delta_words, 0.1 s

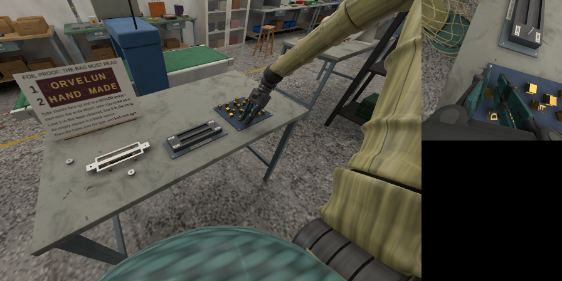R 181 495 635, -42 87 -26, -53 -1 85, 19. Base. Camera 542, 0 72 70, 100 0 0

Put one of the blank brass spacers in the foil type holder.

R up 8 near 1 tipaway 0 close 19 B500500500
